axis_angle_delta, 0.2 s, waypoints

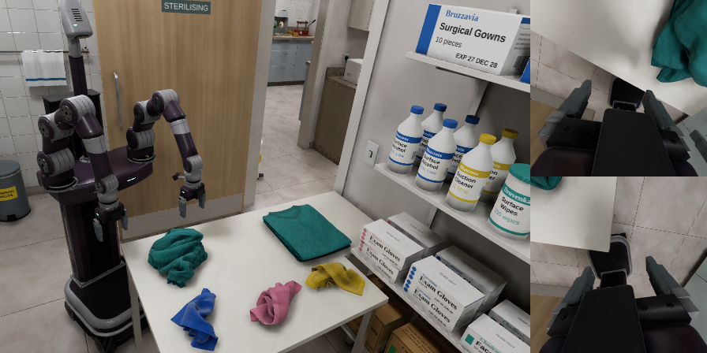R 324 -132 868, 0 0 -100, 0 -100 0, 94. L 445 172 897, 0 0 -100, 0 -100 0, 94. Base. Camera 1445 -696 1815, -52 71 -48, 77 63 10

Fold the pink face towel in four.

right position: -0.1 0.0 0.0
left position: 0.0 0.0 0.0
